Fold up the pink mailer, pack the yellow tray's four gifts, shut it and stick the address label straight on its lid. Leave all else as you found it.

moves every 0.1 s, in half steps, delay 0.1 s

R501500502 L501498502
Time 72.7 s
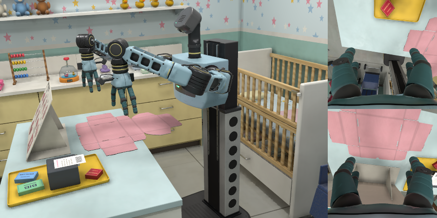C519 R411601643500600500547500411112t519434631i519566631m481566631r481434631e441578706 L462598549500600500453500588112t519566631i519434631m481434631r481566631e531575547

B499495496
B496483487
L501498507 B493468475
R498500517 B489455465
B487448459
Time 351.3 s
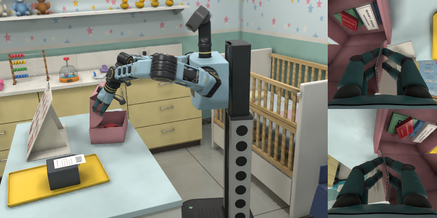C519 R422624676448581474523483404000t519495630i519508631m481508631r481495630e493597752 L423624617447581525481518403000t519505629i519492631m481492631r481505630e503563548

R522514486476528521500 L521518514521478527500e507546469
R528522494479512534500 L530526512518494537500e514592446
R533526497483500543500t500518490i500469479m500470479r500525483 L535532509516504543500i500530480m500530480r500475484e524648430
R536532500488492550500 L535536503510510548500e534676433
R537534499492486552500 L531538494505510552500
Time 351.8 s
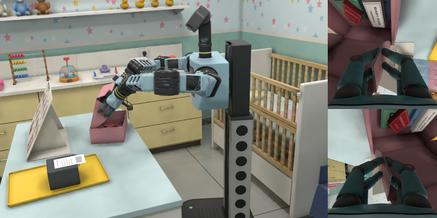C519 R425628675431566471516475404000t519496630i519508631m481508631r481495630e497601757 L427628619431566529484526405000t519505629i519492631m481492631r481505629e504575541

R533534500496484546500e557552534 L525534490501512547500e553634464
R526528500499484538500e551550524 L521530491498512540500t500483491i500531479m500529481r500476486e547596476
R516520501501488524500e535538513 L512520493m500530480e533558487
hold
L503506498499502506500
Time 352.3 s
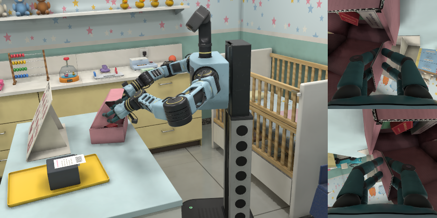C519 R430633675419545464530479407000t519496630i519509631m481508631r481495629e508610763 L431633618418545535472521406000t519505629i519492631m481492631r481505629e513600533

hold
Rt500517491m500470479r500525485
hold
Rt500509496i500483491m500483491r500513493
Rt500501500i500501500m500501500r500500499
Rt500498500i500502500m500502500r500498500
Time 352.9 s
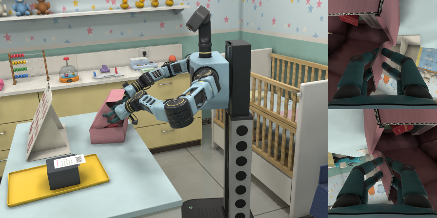C519 R430633675418545463531480407000t519496630i519509631m481508631r481495629e509612763 L431633618417544535471520406000t519505629i519492631m481492631r481505629e514601532

Rt500496500i500503500m500504500r500496500
Rt500488500i500508499m500509499r500489501
Rt500485500i500509499m500510499r500486501 Li500531478m500531479r500477487
Rt500486500i500507499m500507500
Rt500491501i500503500r500496501
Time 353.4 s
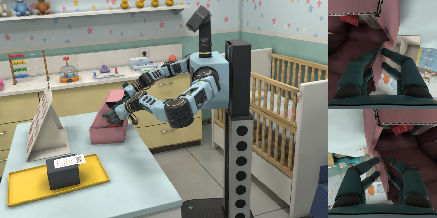C519 R430633675418544463531480407017t519484630i519517631m481517631r481485630e509612763 L431633618417544535471520406000t519505629i519492631m481492631r481505629e514601532

Rt500499501
Rt500503500
R510494503t500504500
R525486506501498502500e515504509
R540478509e525508516 Lt500484492i500532477r500478487
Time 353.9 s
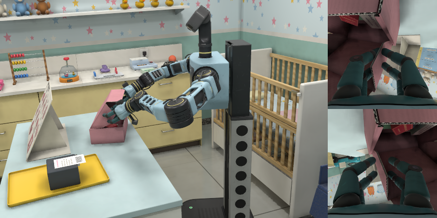C519 R430633675418544463531480407025t519479631i519520631m481520631r481480631e509612763 L431633618417544535471520406000t519505629i519492631m481492631r481505629e514601532

R554472514503496500500e535510519
R557468514503496500500e536506520
R553470512503496500500e532506515
R540476509e523498513
R525486506
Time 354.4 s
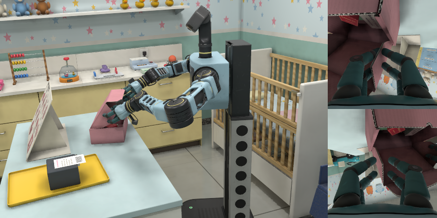C519 R441627677419545462534481408024t519480631i519520631m481520631r481480631e516613767 L431633618417544535471520406000t519505629i519492631m481492631r481505629e514601532

hold
hold
L500500500i500532476m500531478r500479488
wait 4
R500500500
hold
hold
hold
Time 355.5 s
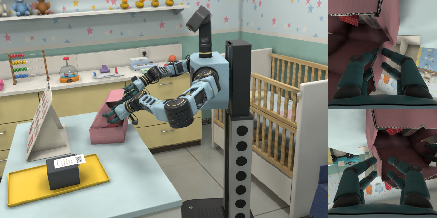C519 R443626677419545462534482408024t519480631i519520631m481520631r481480631e517612768 L431633618417544535471520406000t519505629i519492631m481492631r481505629e514601532

R501492524514488492500t500494500i500506500m500506500r500494500
R500482553527476482500t500491500i500509500m500509500r500491500 Li500533476r500480489
R501470586542464473500
R500460598548456468500r500495500
R496452586553450467500
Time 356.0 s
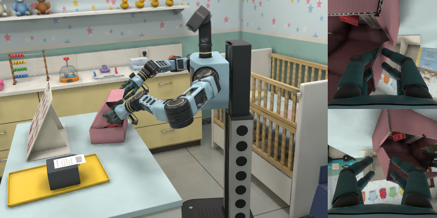C519 R443624688432561460546494411041t519472631i519528631m481528631r481472631e522602773 L431633618417544535471520406000t519505629i519492631m481492631r481505629e514601532

R493448559555444470500
R488444520556440474500 Lt500484492i500533475m500532477
R481444492558436480500
R478442474558436483500
R476444466557436486500
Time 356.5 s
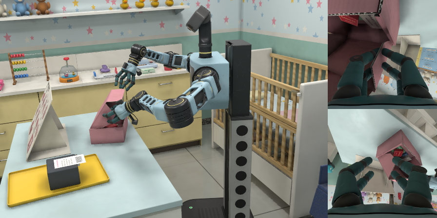C519 R440614694459585467577512438042t519471631i519529631m481529631r481471631e508598766 L431633618417545535471519406000t519505629i519492631m481492631r481505629e514601532

R476444463557436486500
R476444463559436487500
R477444460559436487500e423416398 Lr500481490
R478448452557438489500e442396399
R483460422547450492500e456390395
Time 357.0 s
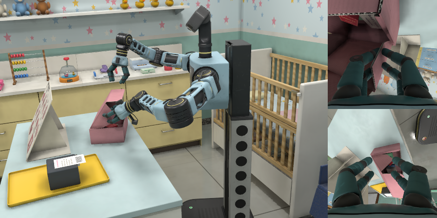C519 R436605688478596486596519479042t519471631i519529631m481529631r481471631e492589751 L431633618417545535471519406000t519505629i519492631m481492631r481505630e514601532

R491476391532466495500e466400387
R496490364519482498500e472430382
R500502353e473454374
R502510349
R504518355
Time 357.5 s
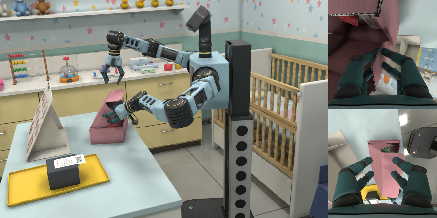C519 R433601666484599500599516501042t519471631i519529631m481529631r481471631e484572728 L431633618417544535471519406000t519505629i519492631m481492631r481505630e514601532

R505534389
R507550431
R508552468 Lt500485493i500534474m500532476r500481491
R507542489
hold
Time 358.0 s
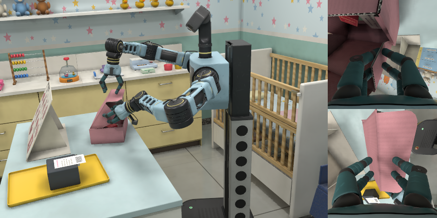C519 R434609648483599500599517502042t519471631i519529631m481529631r481471631e481572712 L431633618417544535471520406000t519505630i519492631m481492631r481505630e514601532

hold
R503504500
Rm500501500
hold
hold
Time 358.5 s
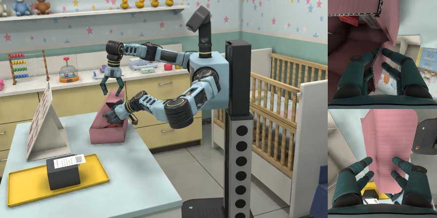C519 R434611648483599500598517502042t519471631i519529631m481529631r481471631e480574713 L431633618417544535471519406000t519505630i519492631m481492631r481505630e514601532

Lt500492497i500519489m500518490r500490496
Lt500500499i500501500m500499500r500499500
Lt500502500i500498500m500498500r500502500
R501500502i500500499 Lt500504500i500496500m500497500r500504500
Lt500511501i500490499m500491499r500512500
Lt500514501i500490499m500490499r500515500
Lt500512501i500493500m500493500r500510501
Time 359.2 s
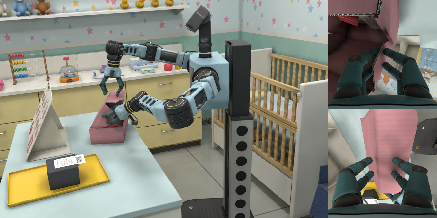C519 R434611648483599500599517502041t519471631i519529631m481529631r481471631e480574713 L431633618417544535471520406008t519511630i519487631m481486632r481510630e514602532

Ri500500501 Lt500504501m500498500
hold
Lt500498500
L511494501
L527486499498502501500
L548474496e530502487
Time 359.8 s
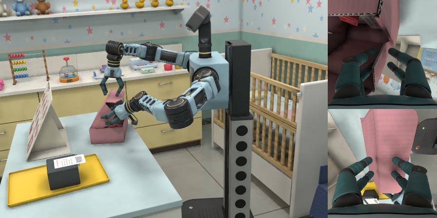C519 R434611648483599500599517501042t519471631i519529631m481529631r481471631e480574713 L432633618417544535471520406024t519520631i519480631m481480631r481520631e515601532

L564464494497504500500e546504477
L562464482501506489500e556494474
L546472464511512469500e565470470
Ri500501500 L521482446521516448500m500499500e562462475
L501488433530518434500e547464482
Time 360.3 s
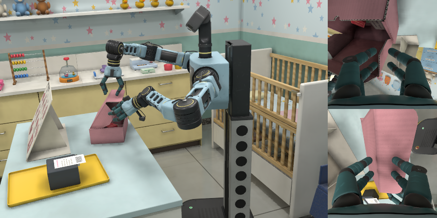C519 R434610648483599500599517501041t519471631i519528631m481529631r481471631e480574713 L442628615421548538469522407023t519520631i519480631m481481631r481520631e523600528

L487494437535518427500e515478493
L477504454535518425500
L468522479530518421500
L461542502526518419500
L459556522520516421500
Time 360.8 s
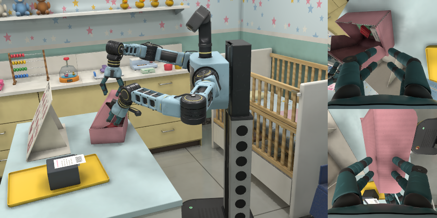C519 R434611648483599500598517502042t519471631i519529631m481529631r481471631e480574713 L440630604456570557478553418023t519520631i519480631m481480631r481520631e525596527

L460564533517514424500
L470566536512510440500
L483560533506506462500
L494552525
Rm500499500 L499538516
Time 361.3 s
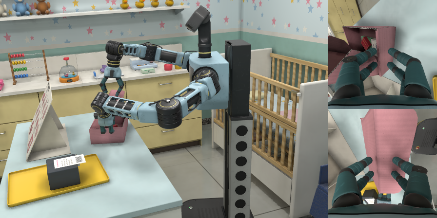C519 R434611648483599500599517501042t519471631i519529631m481529631r481471631e480574713 L433642609497574567500567426023t519520631i519480631m481480631r481520631e504604539

L502526509
hold
hold
hold
Rm500501501 Li500502500m500502500
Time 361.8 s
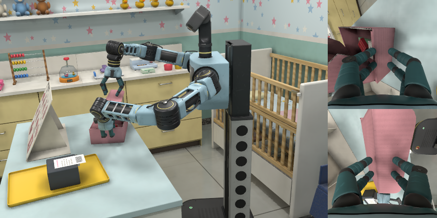C519 R434611648483598500598517502042t519471631i519529631m481528631r481471631e480574713 L433647611499574568501568426025t519520631i519479631m481479631r481520631e503605541

hold
R501502502 Li500503499
R507514502m500501500 Lm500503500
R512528503500500503500 Li500504499
R518542504499500511500
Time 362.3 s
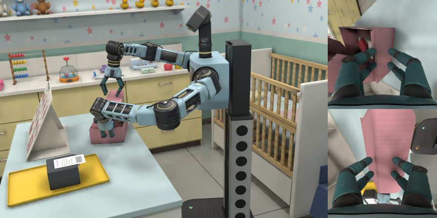C519 R434611648483599500598517501042t519471631i519529631m481528631r481471631e480574713 L433647611499574568501568426025t519520631i519479631m481479631r481520631e503605541

R521546504498500524500m500502500 Lm500503500
R521546504498500537500 Li500504500m500504500
R518546504499500544500
R512552503499500544500 Li500504500
R507560502499500541500 Li500504500
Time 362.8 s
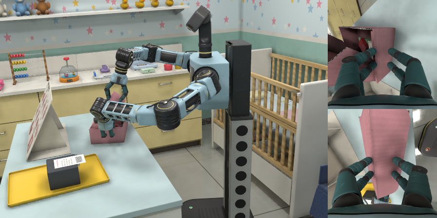C519 R438620648463593500593537501042t519471631i519529631m481530631r481471631e481577722 L433647611499574568501568426024t519520631i519479631m481480631r481520631e503605541

R503566500500500536500 Lm500504499
R504566502499500531500 Li500505499
R511562501500500536500
R520554502497500542500i500499500 Lm500504499
R527540502499498544500m500499500
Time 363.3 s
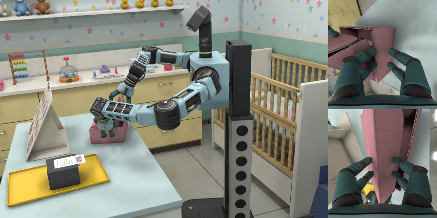C519 R439631648443582500582557501043t519471631i519530631m481530631r481471631e480580724 L433647611499574568501568426024t519520631i519480631m481480631r481520631e503605541

R527526502498498540500
R520514502m500498500
R511506501498500514500
Li500505499
Rt500504500i500495500m500495500r500506499
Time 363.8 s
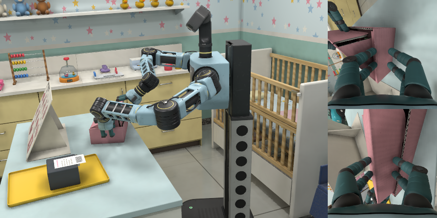C519 R442636648426567498567574501044t519470631i519529631m481530631r481470631e480582723 L433647611499573568501568427024t519520631i519480631m481480631r481520631e503605541

Rt500507499i500491499m500491499r500510498
hold
Rm500493498
Ri500495499
Rt500503499i500497499m500497499r500506499
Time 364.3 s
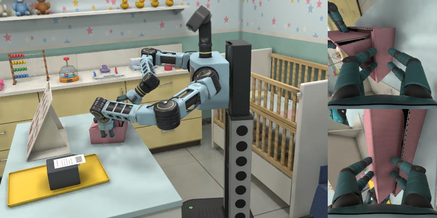C519 R443636648425567498567575501038t519472631i519526631m481526631r481472631e480582723 L433647611499573568501568427024t519520631i519480631m481480631r481520631e503605541

R502504503501500494500t500502500i500498500m500499500r500503500 Lm500504499
R506510505501500484500t500499500i500500501m500501500r500499500
R508512507501498472500t500498500i500502500m500503500r500498500
R505508506503500462500t500496500i500504500m500504501r500496500
R502502506503500455500 Li500506499
R501500504502500450500m500503500
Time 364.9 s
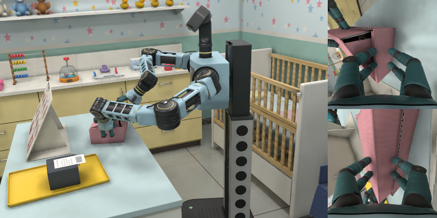C519 R444638648434575499575566502044t519469631i519528631m481528631r481469631e480583724 L433647611499573568501568427024t519520631i519480631m481480631r481520631e503605541

R501502502501500449500
R501502502499500450500 Lm500504500
R498504501500500452500
R498506501500500452500
R496510501502500450500r500502500
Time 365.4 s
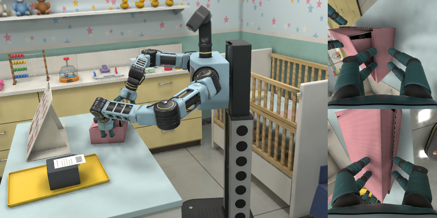C519 R445638649465594500594535502048t519467631i519530631m481531631r481466631e480585723 L433647611499574568501568426024t519520631i519480631m481480631r481520631e503605541

R496514501501500449500
R496518501500500454500
R498524501499500463500r500501499 Li500506498m500504499
R501526502500500474500t500501500
Rt500501500
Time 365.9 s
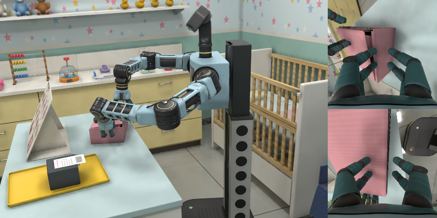C519 R444641649494600500600506502047t519467631i519530631m481531631r481468631e479588719 L433647611499574568501568426023t519520631i519480631m481480631r481520631e503605541

Rr500500501
Rr500499501
Rt500502500
hold
R501500502t500506500i500495500m500496500r500505500 L503504500t500495500i500502500m500502500r500495500
R503484500t500511500 L504484495i500501500m500501500
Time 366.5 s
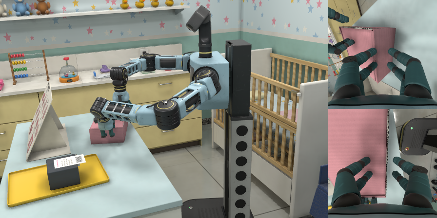C519 R445643649500600500600500502046t519468631i519530631m481531631r481468631e478589717 L433647611499574568501568426022t519518631i519480631m481480631r481519631e503605541

R506464501t500505500i500495500m500496500 L509456488t500497500r500497500
R508440501t500505500i500495500m500496500r500505500 L517424477497498500500t500495498i500510497m500511497r500492497
R512424503500500503500t500503500m500496500r500505500 L529402462497496500500t500494497i500512496m500513496r500490496
R506418498500500510500m500496500r500505500 L551402442494492499500t500494497i500512496m500512496r500489496
R494420492500500520500t500505499i500493498m500494499r500507498 L571414425492488499500t500500501i500500501m500500501r500499500
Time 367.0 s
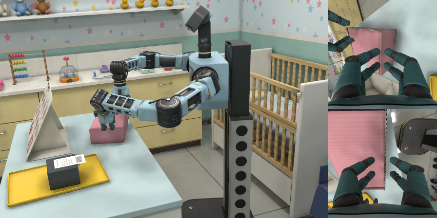C519 R446632648498600500600502502030t519477631i519523631m481525631r481476631e479584718 L437634605497575566503566425003t519510628i519491628m481492628r481508628e507600536

R475438484500500533500t500501500i500499500m500498500r500501500 L587426413490486497500t500494499i500508498m500508497r500491497
R460456478499500544500t500499500i500501500 L594434406490484497500t500501501i500499501m500500501r500501501
R449472474499500554500 L599438406489484496500t500505502i500495503m500494503r500507503
R444480473497500558500 L599438406489484496500t500506502r500508503
R442482471498500560500e505476491 L599438406489484496500m500495502
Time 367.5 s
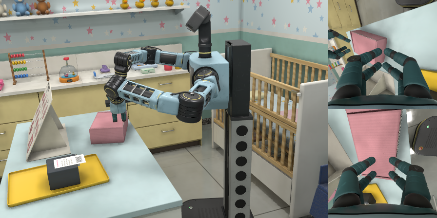C519 R438624644474597500597526502028t519478631i519522631m481523631r481477631e479579716 L452622589491579561511562422006t519512630i519490630m481489630r481509630e524594527

R442484471497500561500 L599438406489484496500
R442484471497500561500 L599438406489484496500
R442484471497500561500 L599438406489484496500i500499500
R441484473498500560500 L598438404488482497500e599486504
R444486473497500558500 L597438407489484496500e593494509
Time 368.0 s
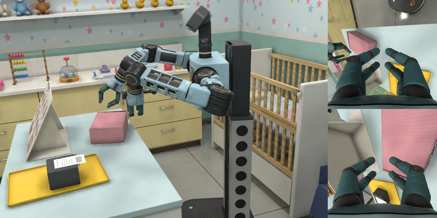C519 R424620638435576500576565501029t519477631i519522631m481523631r481477631e480575712 L472608567485584553522555420011t519514631i519486631m481486631r481513631e552587523

R450488475498500552500 L587446417489484496500
R458490479497500545500 L573454431492488496500
R472492486499500531500 L548470455
hold
hold
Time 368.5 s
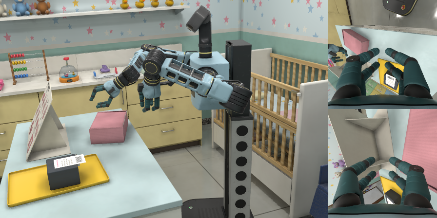C519 R416617634417556500556583501029t519477631i519522631m481523631r481477631e480575708 L485600554482586548529551419011t519514631i519486631m481486631r481513631e563587525

L504498499499500498500
hold
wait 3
R504500505 L501498504
hold
hold
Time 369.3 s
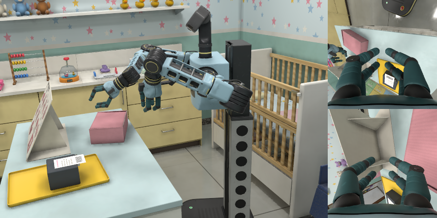C519 R415618634416555500555584501029t519477631i519522631m481523631r481477631e480575708 L485600553483586547530550419011t519514631i519486631m481486631r481513631e563587525

hold
L502500503
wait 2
B501503504
B502512516
B504525533
B505538548
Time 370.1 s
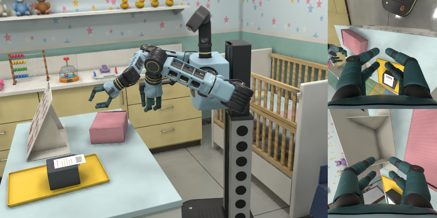C519 R416617631416555498555584501029t519477631i519522631m481523631r481477631e479575705 L487600552482587546531550419011t519514631i519486631m481486631r481513631e565587523

B506548560
B506553566
B506553567
R502496506 B506549562
B505541553
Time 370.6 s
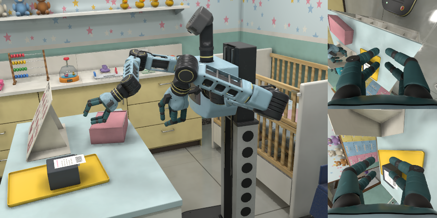C519 R423618568419555479553584515029t519477631i519522631m481523631r481477631e466575652 L511600508472586542549550429011t519514631i519486631m481486631r481513631e596587498

B504531539
B503517522
hold
hold
hold
